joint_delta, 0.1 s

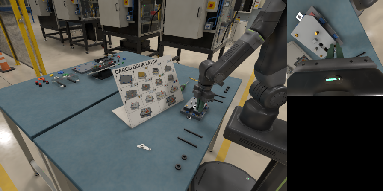R joints -43 22 122 0 36 167, 316 146 60, 0 0 -100, -83 56 0, 8. Torso joints 487. Base. Camera 141 887 553, 51 -69 -52, -80 -60 2

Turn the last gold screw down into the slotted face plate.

R500502500500498504492 B500500500
